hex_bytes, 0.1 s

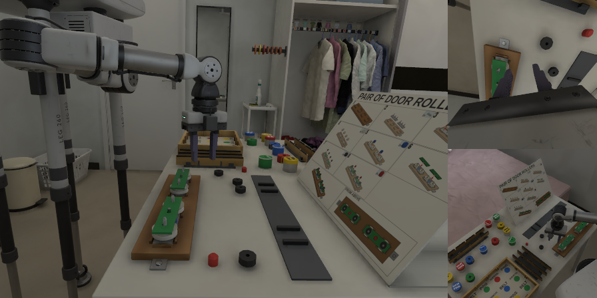R -47 198 684, 0 100 0, 88 0 48, 42. Base. Camera 274, 1 25 97, 100 -4 0

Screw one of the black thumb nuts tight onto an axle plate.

84A8DE8528017FE7129D1800800800
